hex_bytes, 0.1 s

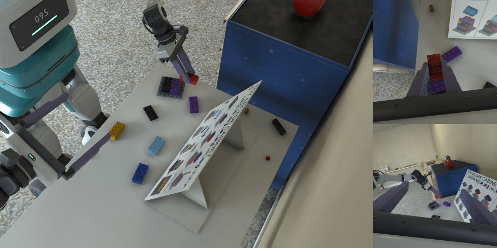R -216 697 498, 59 7 80, 73 37 -57, 128. L 45 970 895, 46 87 -17, -35 0 -94, 31. Base. Camera 1824, 3 82 57, 100 -4 0

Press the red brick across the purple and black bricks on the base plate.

80080080080080080000074C8427A58447F4794FFF800800800
